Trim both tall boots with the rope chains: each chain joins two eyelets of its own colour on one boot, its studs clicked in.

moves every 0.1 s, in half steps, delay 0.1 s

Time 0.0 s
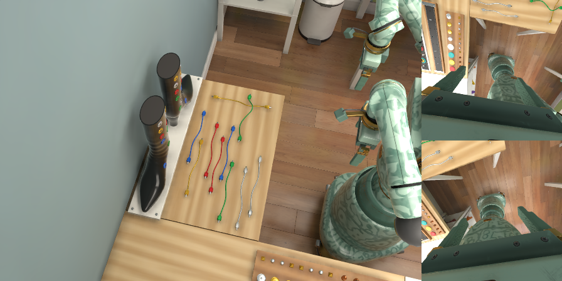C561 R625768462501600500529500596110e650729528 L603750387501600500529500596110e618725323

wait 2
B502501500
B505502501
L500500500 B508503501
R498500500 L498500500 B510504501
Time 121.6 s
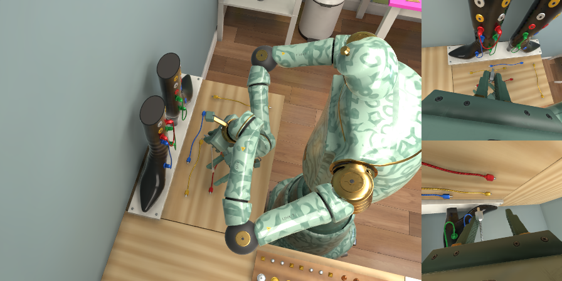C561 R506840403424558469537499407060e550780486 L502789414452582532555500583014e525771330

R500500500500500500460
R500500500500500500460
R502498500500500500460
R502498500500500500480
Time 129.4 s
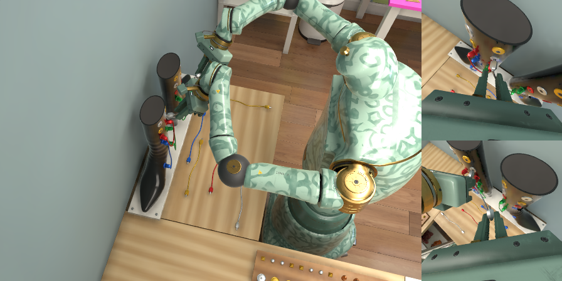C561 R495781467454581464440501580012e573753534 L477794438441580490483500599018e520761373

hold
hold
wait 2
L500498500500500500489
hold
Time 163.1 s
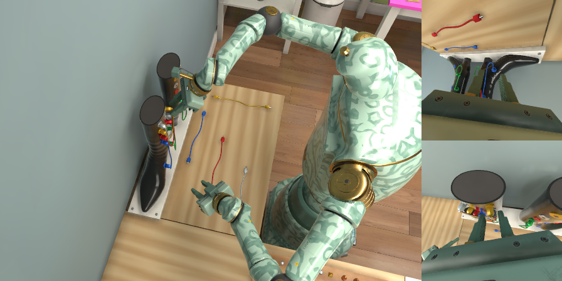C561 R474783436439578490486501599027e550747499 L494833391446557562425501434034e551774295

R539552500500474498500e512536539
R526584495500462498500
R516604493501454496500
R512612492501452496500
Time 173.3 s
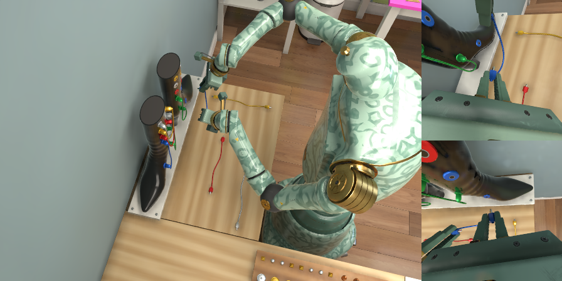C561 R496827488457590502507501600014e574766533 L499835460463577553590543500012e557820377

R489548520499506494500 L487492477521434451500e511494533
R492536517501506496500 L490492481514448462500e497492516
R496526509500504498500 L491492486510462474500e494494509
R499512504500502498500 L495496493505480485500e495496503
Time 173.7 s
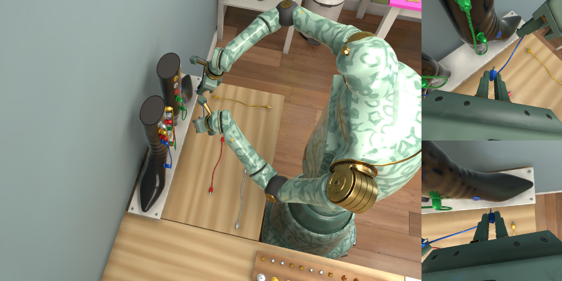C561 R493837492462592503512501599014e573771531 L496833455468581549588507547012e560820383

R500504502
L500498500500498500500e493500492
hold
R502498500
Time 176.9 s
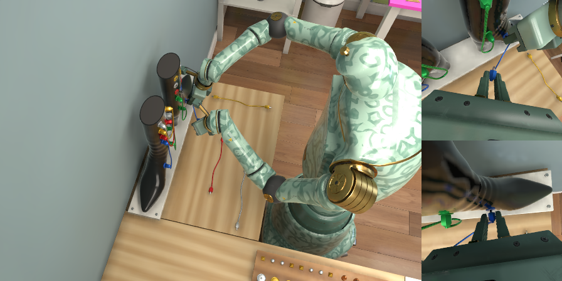C561 R485842485462593503512501599018e565775522 L495833454469582548583500555012e559819383

R515500499
R504500499
hold
hold
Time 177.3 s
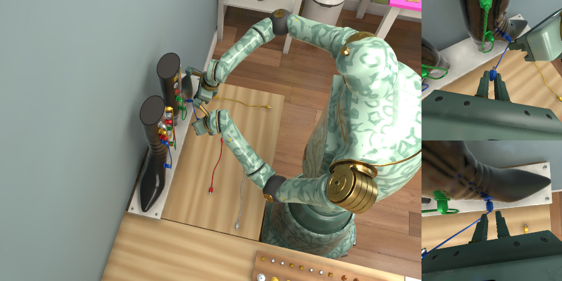C561 R490843484462593503512501599018e567775525 L495833454469582548583500555012e559819383

R502498498500500500489
hold
hold
hold
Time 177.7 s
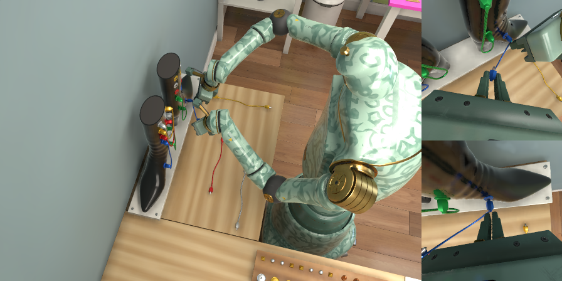C561 R490843484462593503512501599004e567775525 L495833454469582548583500555012e559819383

R500500500
R494500501
R487502501
R481502504
R474502509
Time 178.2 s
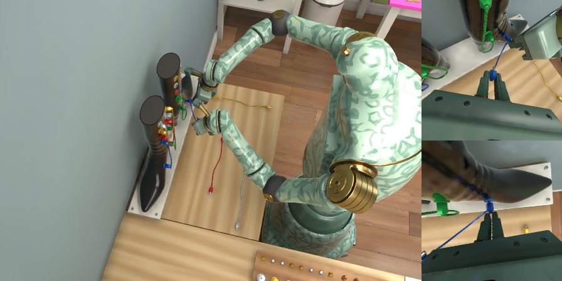C561 R489843484463593503512501599004e566775524 L495832454469582548583500555012e559819383

R473502511
R478502507
R485500503
R494500501
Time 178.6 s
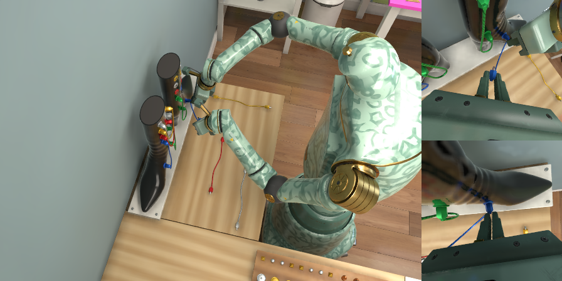C561 R487843485464593503512502599005e565776522 L496832454468582548584500555012e559819383

R496500499
hold
Re498494500
hold
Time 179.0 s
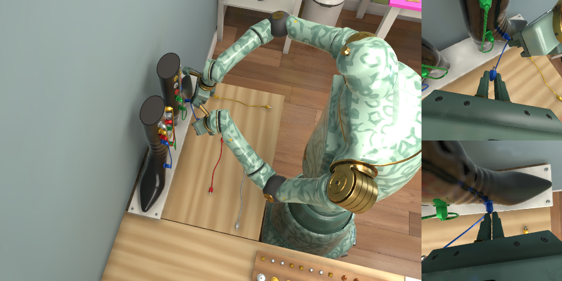C561 R487843485463593503512501599005e566776523 L495832454469582548583500555012e559819383

hold
hold
hold
hold
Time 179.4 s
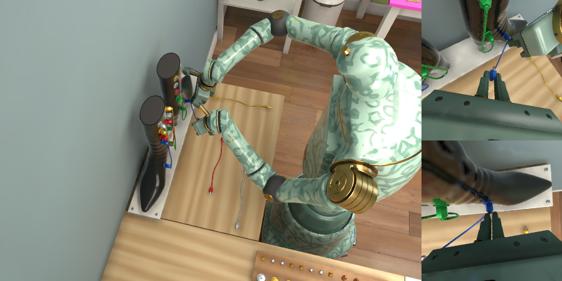C561 R487843485463593503512501599005e565775523 L495832454469582548583500555012e559819383

hold
hold
hold
hold
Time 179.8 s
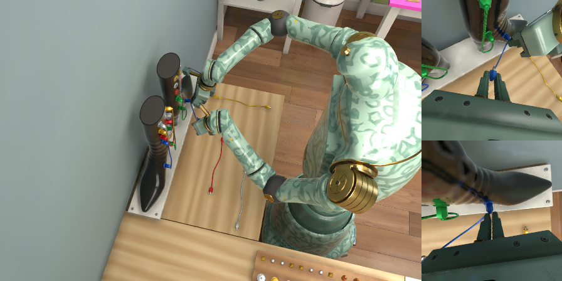C561 R487843485463593503512501599005e566775523 L495832454469582548583500555012e559819383

hold
hold
R494498499500500502529
hold
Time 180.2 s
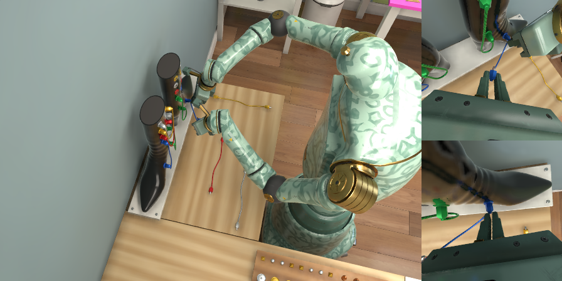C561 R487843485463593503512501599005e566775523 L495832454469582548583500555012e559819383

hold
R500500500
hold
hold
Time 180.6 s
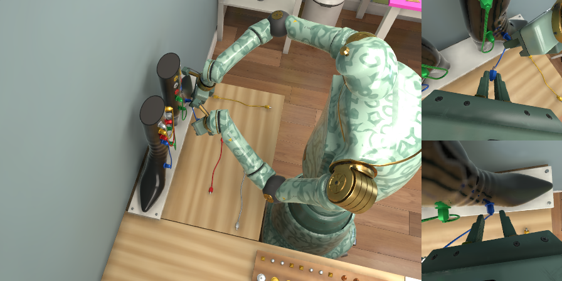C561 R486843485462593503512502599034e565775523 L495833454469582548583500555012e559819383

hold
R508494500
R521488498
R542484497500494502500 L501494506504492499500
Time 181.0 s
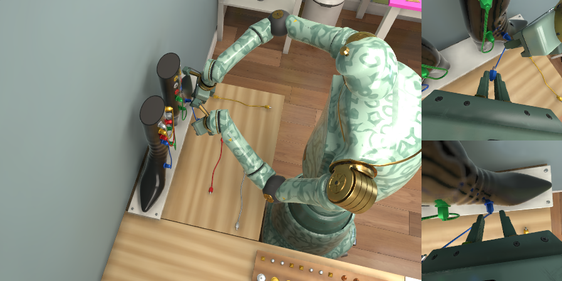C561 R488842485462593503512501599034e566775523 L495833454469582548583500555012e559819383

R564480500501486504500 L499488512507480495500e501498506
R584486508500474508500 L497474524514458493500e497492512
R601496514499458512500 L494462538523436491500e490486516
R611504518499446514500 L492454547529422490500e478478518
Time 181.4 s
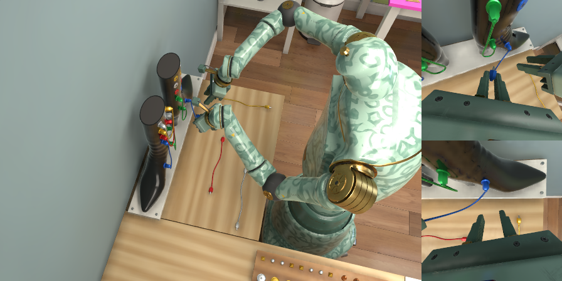C561 R503839486458591497497501600034e575773533 L494829458461580546568491573012e559818385

R614510521497440516500 L489452549533416491500e470468524
R610512522494440517500 L489452549536420494500e469460530
R600512520493446515500 L492456545534428495500e472456535
R575508514494458511500 L493468531525446497500e478462528
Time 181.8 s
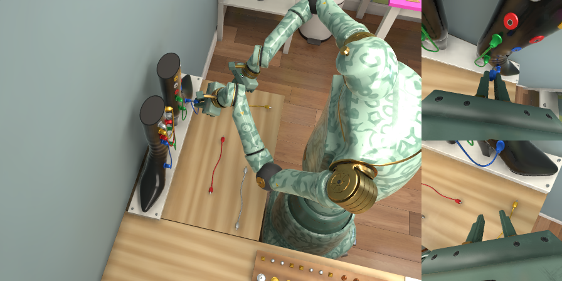C561 R527841491452584476455500590034e602772548 L492819469441573534514467593012e553811390

R547504508494474507500 L496480518516468500500e484474517
R522502503498486502500 L497490505508486500500e492488507
R508502502 L500494502504496499500e498494502
R502500500500500500500 Le500498500
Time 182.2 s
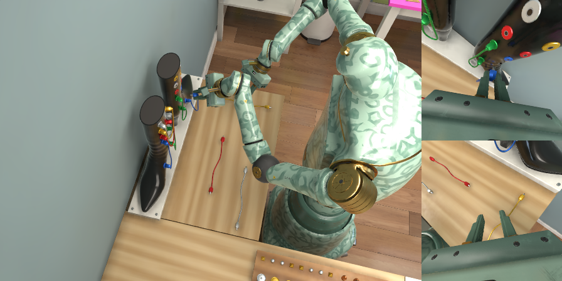C561 R536842492454581465440501580034e614768551 L491815473434570528494458590012e549805395

hold
hold
L500500498
hold
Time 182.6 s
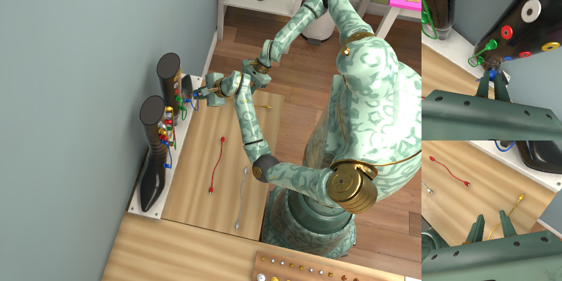C561 R536842492453581465441501581034e615768551 L491815473435570529494457590012e549805395

hold
hold
hold
hold
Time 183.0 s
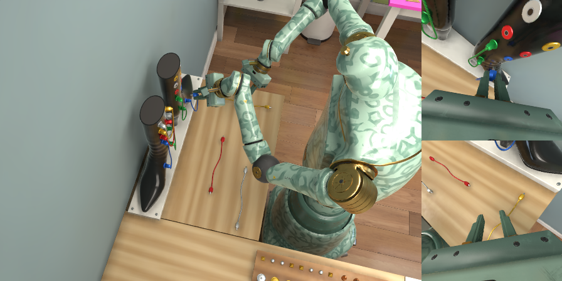C561 R536842492453581465441501581034e615768551 L491815473435570529494457590012e549805395

hold
hold
L493498513e485482505
L482498527e473464511
